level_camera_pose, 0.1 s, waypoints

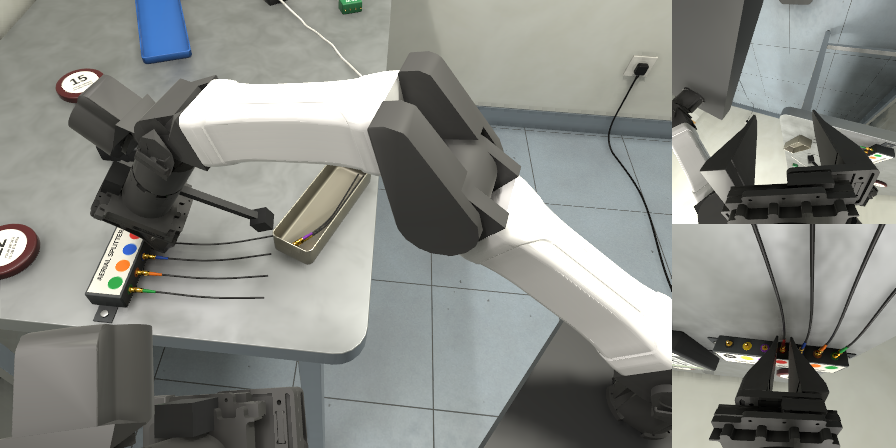R -222 545 380, -51 86 10, -12 4 -99, 15. L -47 440 55, 36 84 40, -93 37 6, 75. Camera 559, 1 80 60, 100 -1 0
R444636345449586510488504401015 L488610264536584540407537506075

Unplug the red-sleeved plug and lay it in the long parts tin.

R445636345448585510489505401000
